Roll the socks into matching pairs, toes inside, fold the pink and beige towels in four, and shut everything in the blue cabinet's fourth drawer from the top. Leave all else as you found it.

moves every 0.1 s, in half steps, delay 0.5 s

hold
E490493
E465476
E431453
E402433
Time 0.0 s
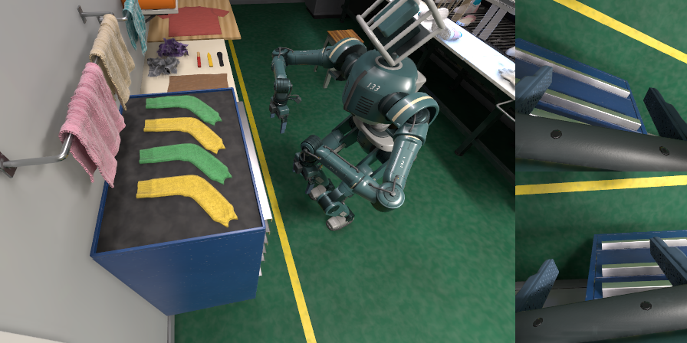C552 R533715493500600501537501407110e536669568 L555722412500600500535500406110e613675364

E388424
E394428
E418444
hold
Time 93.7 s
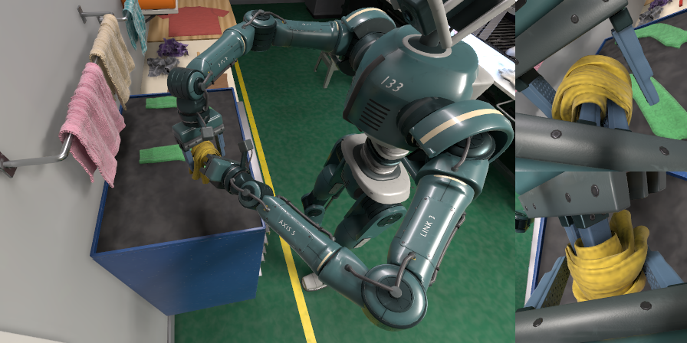C552 R473633361511599488424501434078e503580434 L469629368435517574561569538004e556606273

hold
R500500500500500500496
hold
hold
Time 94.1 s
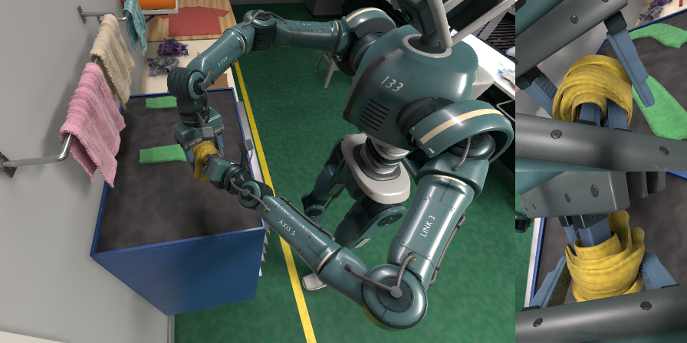C552 R473633361511599488424501434070e503580434 L469629368435517574561569538004e556606273

hold
hold
hold
hold
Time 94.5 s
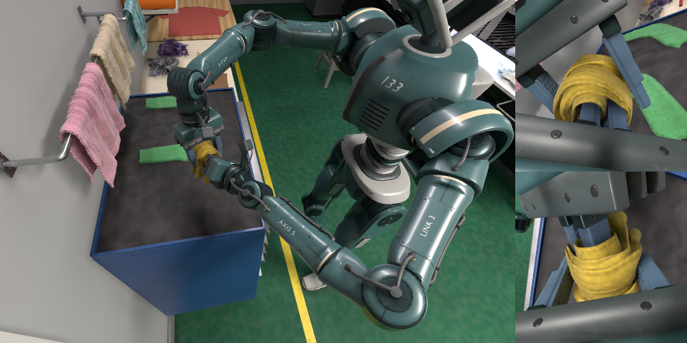C552 R473633361511599488424501434062e503580434 L469629368435517574561569538004e556606273

hold
hold
hold
R500500500500500500497
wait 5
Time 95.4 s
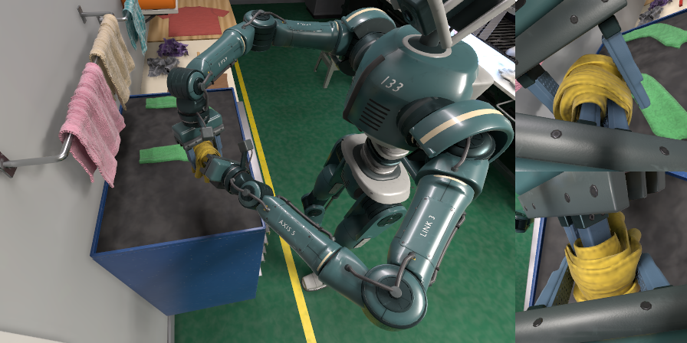C552 R473633361511599488425501434062e503580434 L469629368435517574561569538004e556606273

hold
L500500500492500511500
R500500502500498500500 L500500500482502521500
L500500500477506526500
L500500500477506526500
R500502500 L500500500477506526500
L500500500477506526500
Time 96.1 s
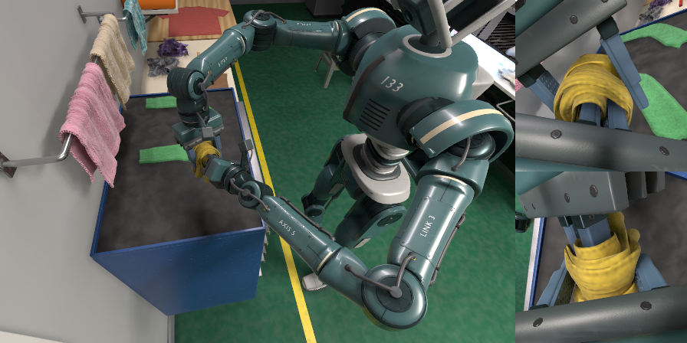C552 R473633361511599488425501434059e503580434 L469629368435517574561570537004e556606273

L500498498477504524500
R500500500 L500498500479504525500
L500500500479506527500
L500500500477506526500
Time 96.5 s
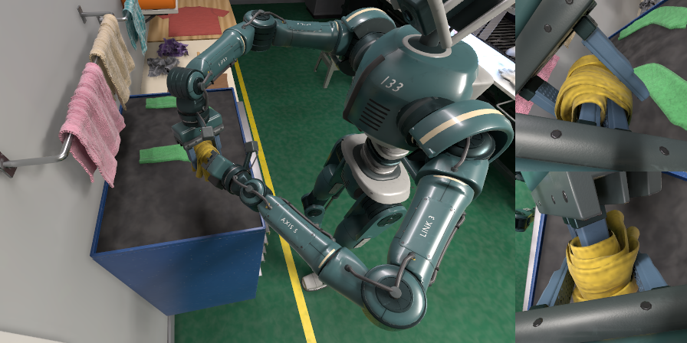C552 R473633361511599488425501434059e503580434 L469629368435516574547586522004e556607273

L500498500477506526500
L500500500479504525500
L500502500487502514500
hold
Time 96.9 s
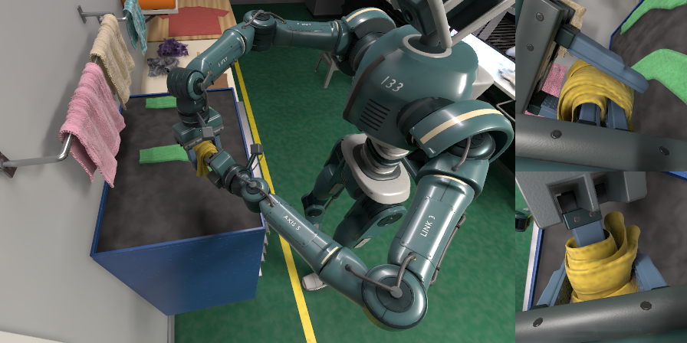C552 R473633361511599488425501434059e503580434 L469629368435516574532594508004e556606273

hold
L500500500
R500500500500500500496
hold
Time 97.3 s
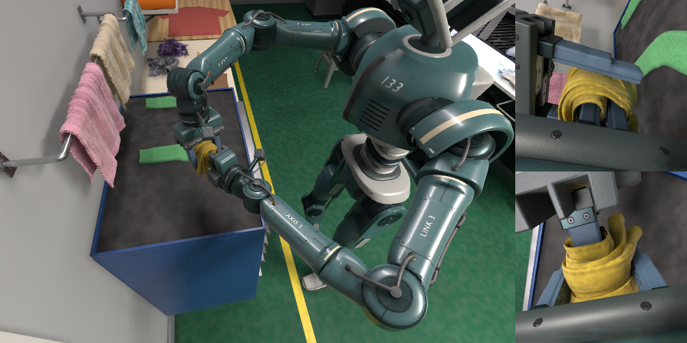C552 R473633361511599488425501434059e503580434 L469629368434516574512599489004e556607273

R500500500500500500496
R500500500500500500496
R500500500500500500496
R500500500500500500496
R500500500500500500496
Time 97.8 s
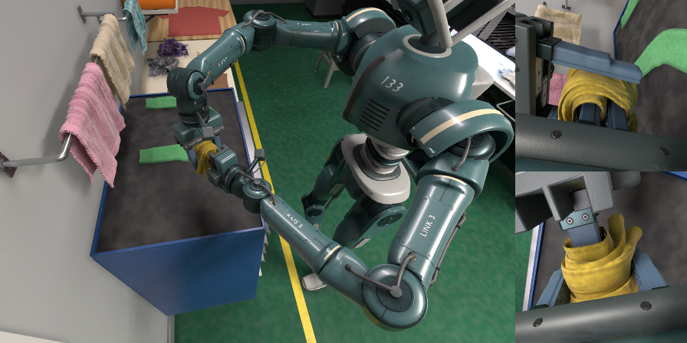C552 R473633361511599488425501434056e503580434 L469629368435516574511599489004e556606273

hold
hold
hold
hold
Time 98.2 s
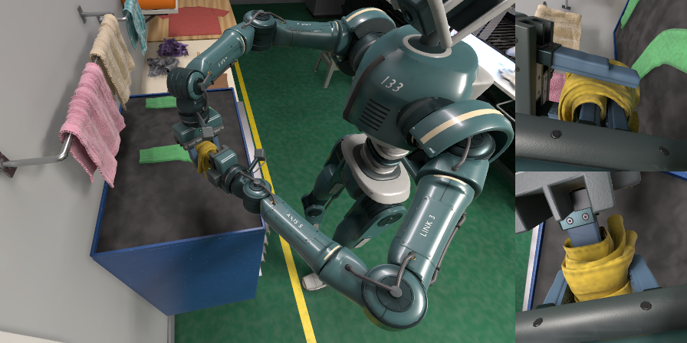C552 R473633361511599488425501434049e503580434 L469629368435516574511599489004e556606273

L500500500498500500510
L500500500498500500506
hold
hold
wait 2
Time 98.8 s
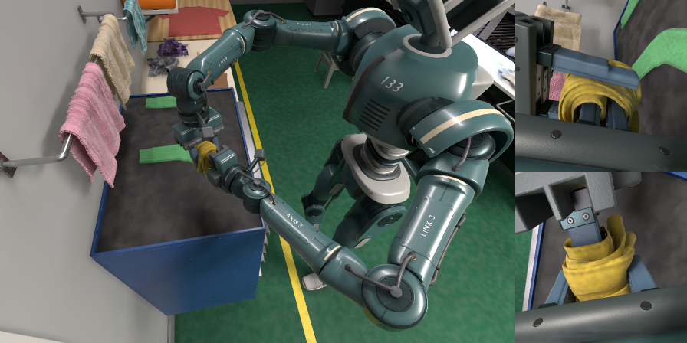C552 R473633361511599488425500434046e503580434 L469629368435516574511599489004e556606273

hold
L503498496
L507498493
L508496491
L508498491
L508498491
L508498491
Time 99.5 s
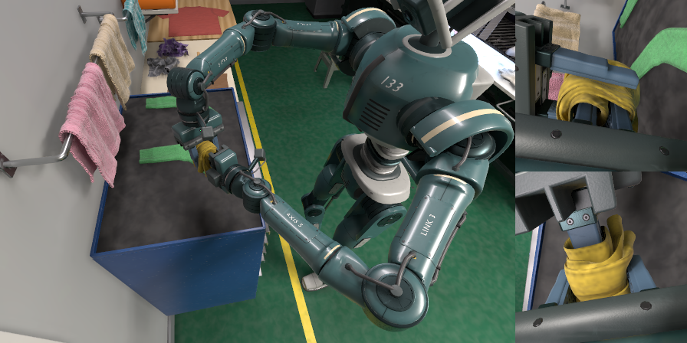C552 R473633361511599488425500434046e503580434 L469629368435517574512599488010e555605273

L510498492
L510498492
L508498491
L507498493
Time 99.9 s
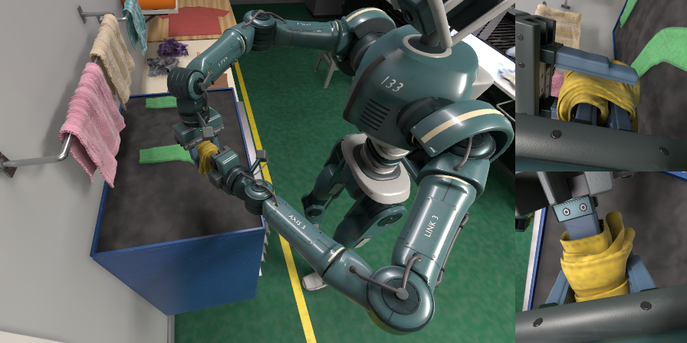C552 R473633361511599488425500434045e503580434 L470629366434517574512599488010e557605272

L505498495
hold
hold
hold
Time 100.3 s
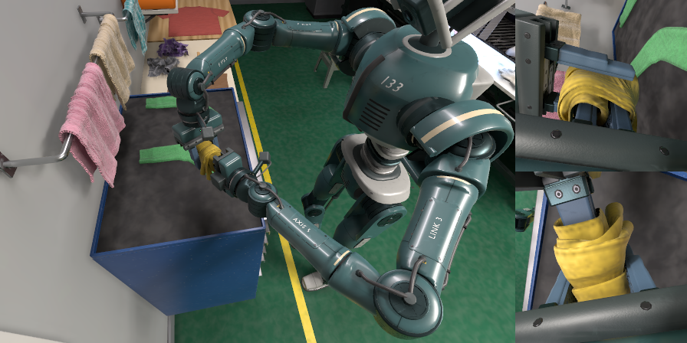C552 R473633361511599488425500434045e503580434 L472628365434517574512599488010e559604270

hold
hold
L503498496
L508498491
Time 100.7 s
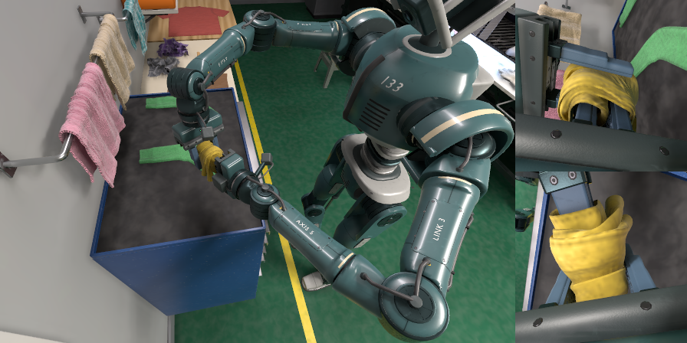C552 R473633361511599488425501434045e503580434 L473628363434517574512599488010e560604270

hold
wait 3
R502500500500500500496
R502502500
R502502502500500500496
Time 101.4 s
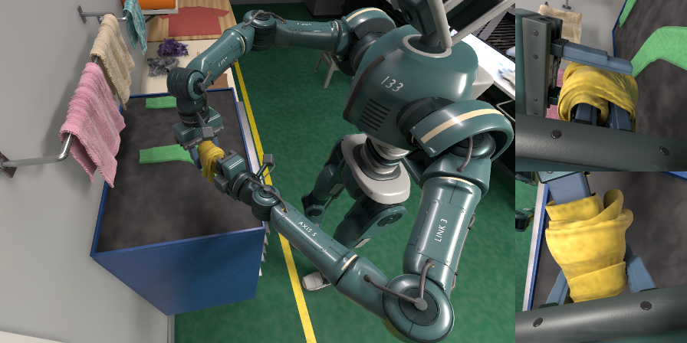C552 R473633361511599488425500434045e503580434 L474628362435517574512599488010e562604269

hold
R502502500500500500496
R502502500
R502502502500500500496
R504502503
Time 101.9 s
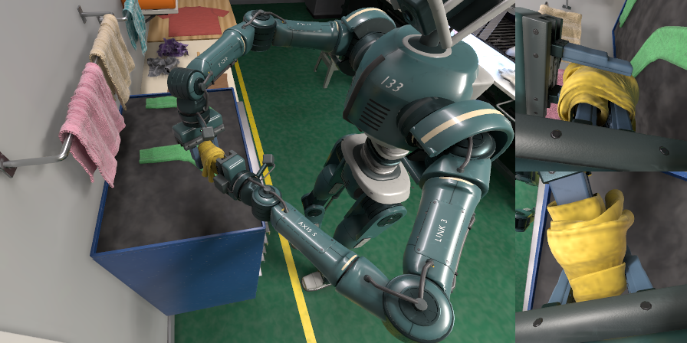C552 R473634361511599488425500434041e503580434 L474628362435517574512599488010e562604269

R502502500500500500496
R502502500
R502502500500500500496
hold
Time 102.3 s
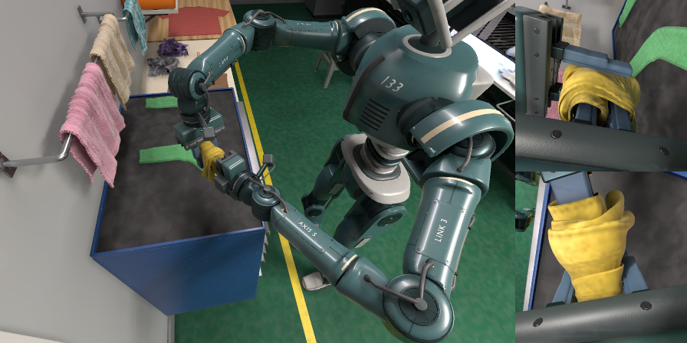C552 R474634361511599488425500434035e503580435 L474628362435517574512599488010e562604269

hold
hold
hold
hold
hold
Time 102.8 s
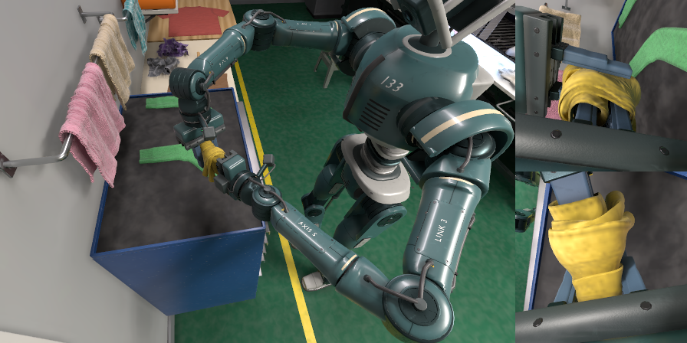C552 R474634362511599488425500434033e503580435 L474628363435517574512599488009e562604269

hold
hold
hold
hold
hold
hold
hold
R502502500500500500519
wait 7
R493500503
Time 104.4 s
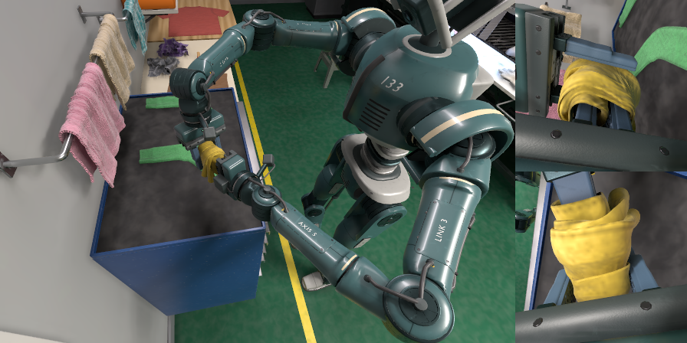C552 R474634362511599488425500434052e503580436 L474628362435517574512599488010e562604269

R489502506
R489504506502498500500
R491504506
hold
R498500502
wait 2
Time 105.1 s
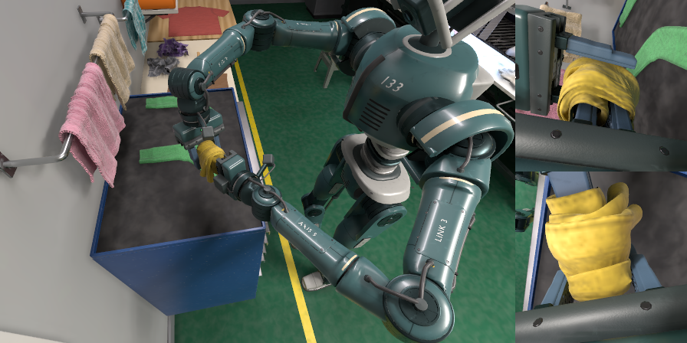C552 R473634362511599488425500434052e503580436 L474628362435517574512599488010e562604269

hold
R500500500500500500496
hold
hold
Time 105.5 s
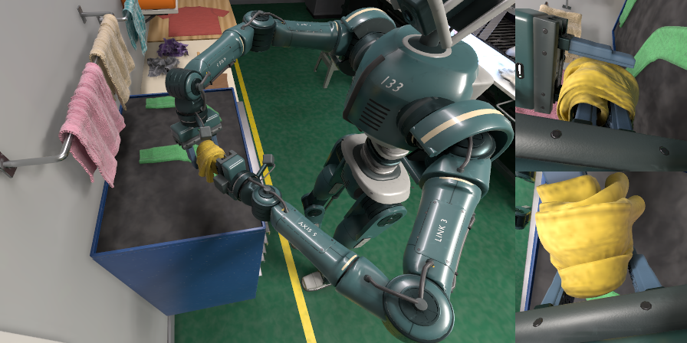C552 R472635363511599488425501434052e503580435 L474628362435517574512599488010e562604269

R500500500500500500496
hold
R500500500500500500496
hold
R500500500500500500496
hold
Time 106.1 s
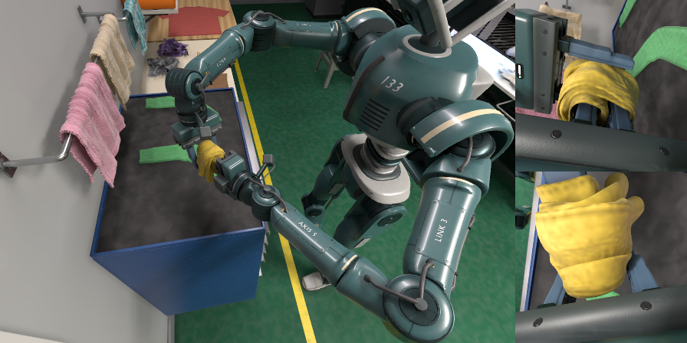C552 R472635363511599488425501434044e503580435 L474628362435517574512599488010e562604269

R500500500500500500497
hold
hold
R500500500500500500496
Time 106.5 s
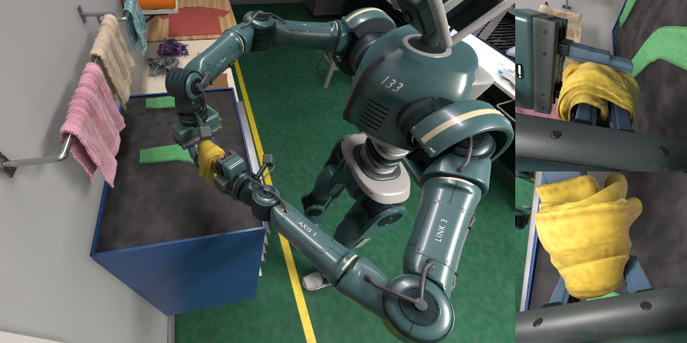C552 R472635363511599488425501434036e503580435 L474628362435517574512599488010e562604269

hold
R500500500500500500496
hold
R500500500500500500496
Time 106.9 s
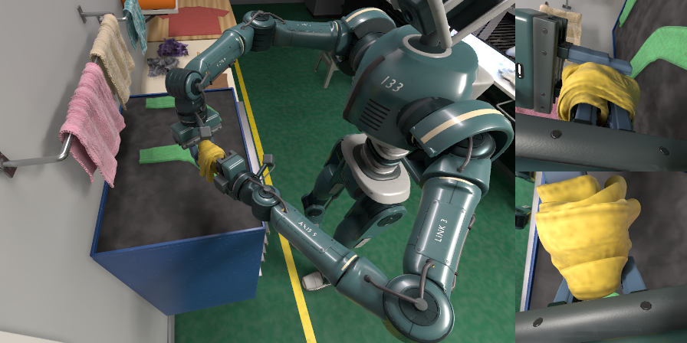C552 R472635363511599488425501434033e503580435 L474628362434517574512599488010e562604269

hold
R500500498500500500496
hold
R500500498500500500496
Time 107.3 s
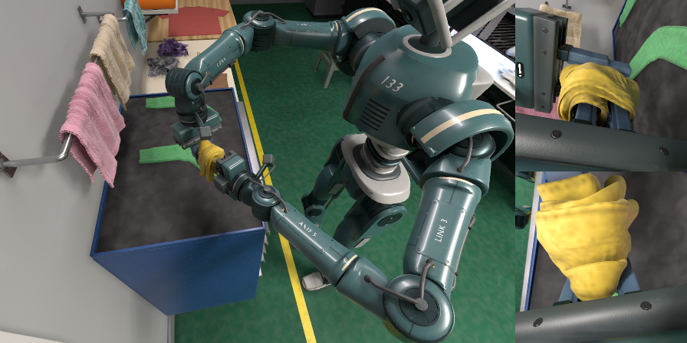C552 R472635363511599489425501434026e503580435 L474628362434517574512599488010e562604269

hold
R500498498500500500496
hold
hold
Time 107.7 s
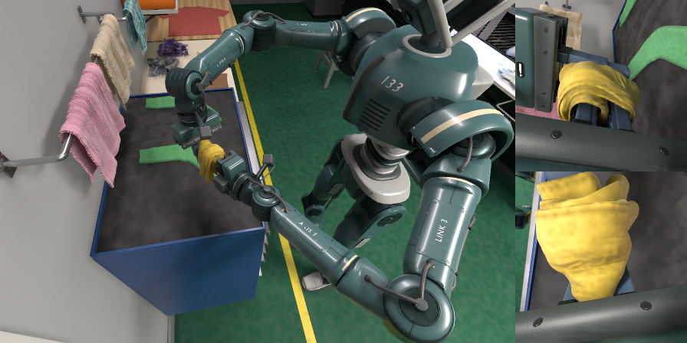C552 R472635363511599489425501434019e503580435 L474628362434517574512599488010e562604269

hold
hold
hold
hold
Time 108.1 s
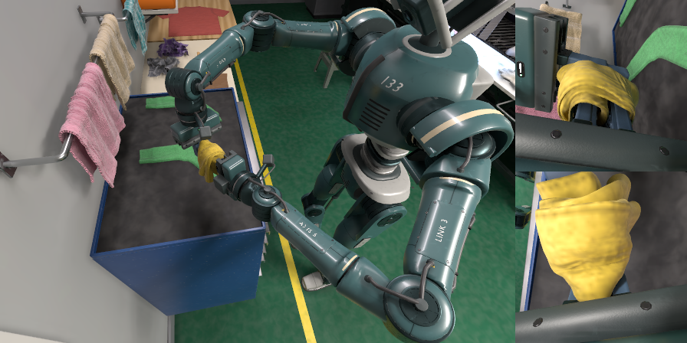C552 R472635363511599489425501434012e503580435 L474628362434517574512599488010e562604269

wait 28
R500500498500500500497
hold
R500500498500500500497
R502500498500500500497
hold
R500500498500500500497
hold
hold
hold
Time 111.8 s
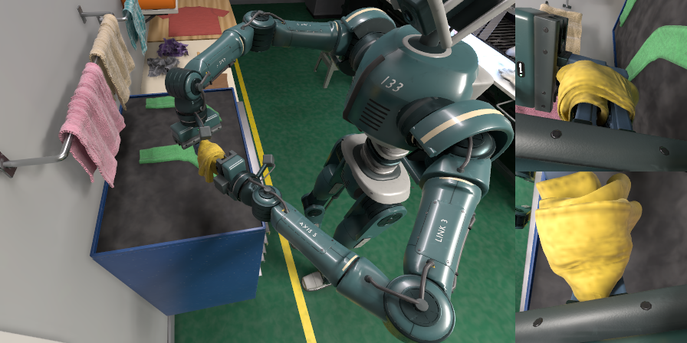C552 R471635363511599489425501434008e503580435 L474628362434517573512599488010e562604269

hold
R500498498500500500505
L501500504500500500503
R500500498500500500505 L502500502505500495500
R500500498 L504500503515500485500
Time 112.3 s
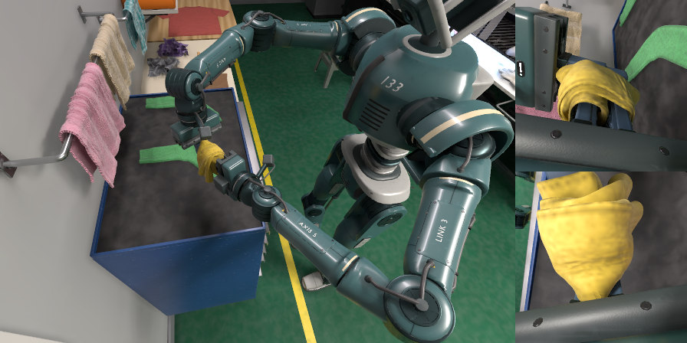C552 R472635363511599489425501434003e503580435 L474628362434517573512599488010e562604269

L506500501520500479500
L506500499520498477500
L506500499520496477500
L504498499521496475500
L505498497520496477500
L505498497520496477500
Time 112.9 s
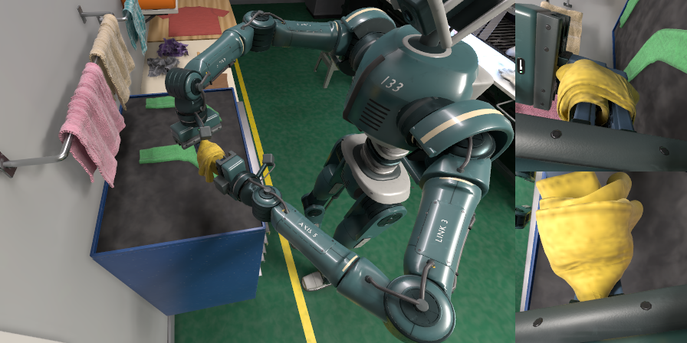C552 R472635363511599489425501433003e503580435 L474628362435517574517598493012e562604269

L505500497520496477500
L505500495520496477500
L505500495520494477500
L503498494520494477500
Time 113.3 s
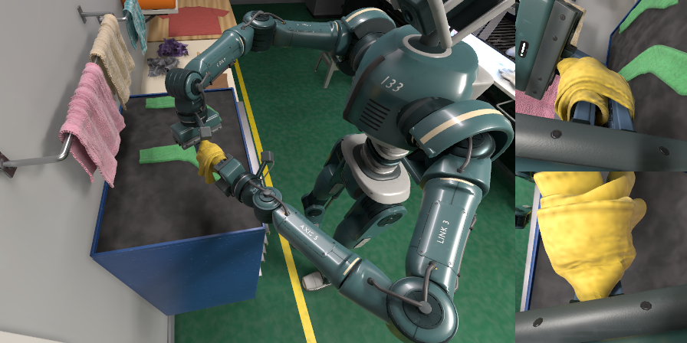C552 R472635363511599489425501433003e503580435 L475628361435517574533594508012e563604268

L503498496515496485500
L500500498507500493500
hold
L500498500500500500500
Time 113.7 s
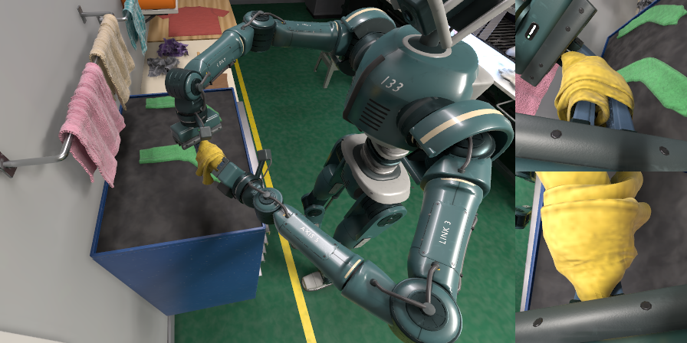C552 R472635363511599489425501433003e503580435 L476627361435516575548585523012e564604268

hold
hold
hold
R500500500
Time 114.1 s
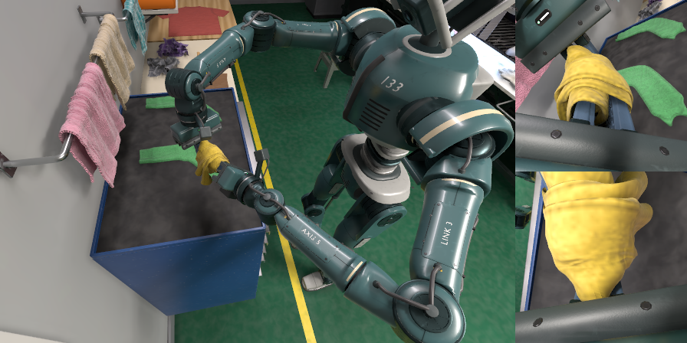C552 R472635363511599489425501433003e503580435 L476627360435516574557575533013e565604267

L500500498
L503500496503498496500
L503500493506496491500
L505500493508498489500
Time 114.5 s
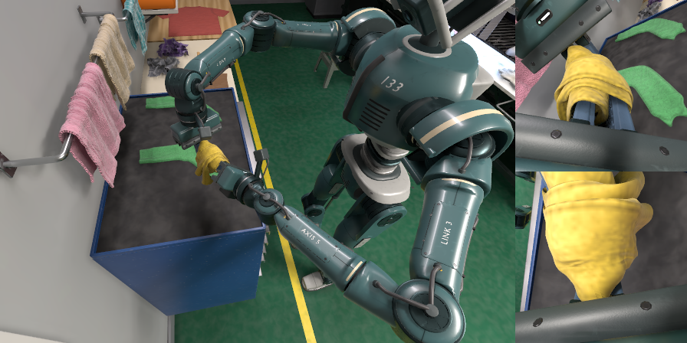C552 R472635363511599489425501434003e503580435 L476627360435516574557575533013e565604267

L505500493510498490500
L505500493510498490500
L505498493508498489500
L505498493508498489500
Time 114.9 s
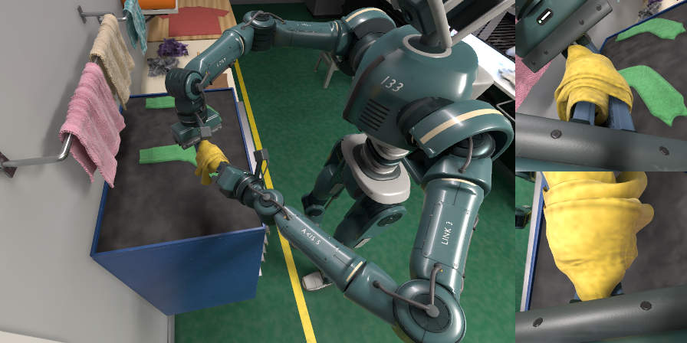C552 R472635363511599489425501434003e503580435 L476627360435516574558574534013e565604267

L505498493510498490500
L505498495510498490500
L505500495508498491500
L503500496505498495500
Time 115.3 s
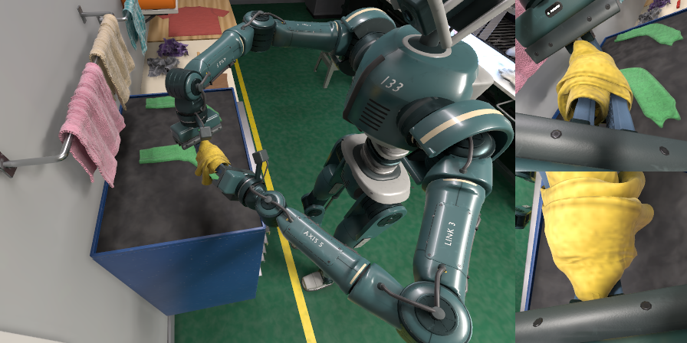C552 R472635363511599489425501434003e503580435 L477627359435517574562568539013e566603266

hold
hold
L505500495503500496500
L510500490505498495500
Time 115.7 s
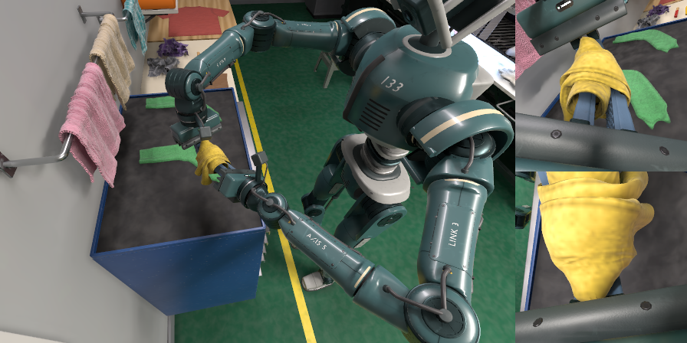C552 R472635363511599489425501434003e503580435 L478627357435517574566560545013e568602265

L510498488505498495500
L510498490505500493500
L510498490507500493500
L510498490507498493500
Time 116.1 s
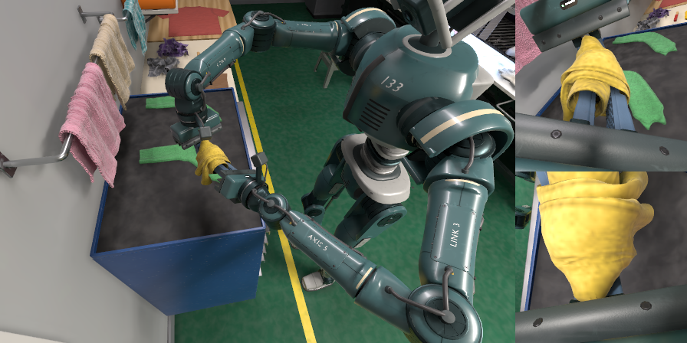C552 R472635363511599489425501434003e503580435 L479627357435517574568556547013e568603265

L510496490505498493500
L508496489505498493500
L508498489505498493500
L510498490505500495500
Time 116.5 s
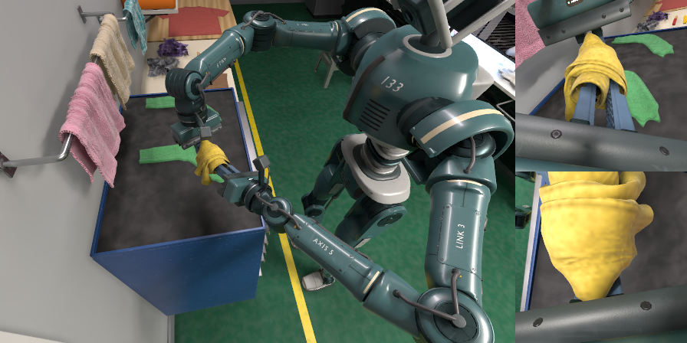C552 R472635363511599489425501434003e503580435 L481626354435517574570551550013e571602264

L510498490507500495500
L510498490507498493500
L508496487505498493500
L508496489505498493500
